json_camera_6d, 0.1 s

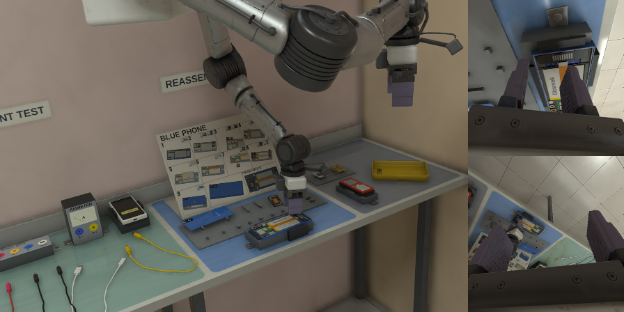R 345 -130 1005, 10 93 36, -20 38 -90, 94. L 169 144 1393, 3 94 35, 14 34 -93, 41. Camera 721, -10 -93 -36
{"right": {"position": [0.345, -0.130, 1.005], "rotation": [0.974, -0.013, -0.226, -0.204, 0.376, -0.904], "gripper": 0.094}, "left": {"position": [0.169, 0.144, 1.393], "rotation": [0.990, -0.078, 0.120, 0.140, 0.342, -0.929], "gripper": 0.041}}

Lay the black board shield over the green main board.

{"right": {"position": [0.345, -0.129, 1.005], "rotation": [0.974, -0.013, -0.225, -0.204, 0.376, -0.904], "gripper": 0.094}, "left": {"position": [0.162, 0.137, 1.418], "rotation": [0.981, 0.107, -0.160, -0.189, 0.363, -0.912], "gripper": 0.041}}
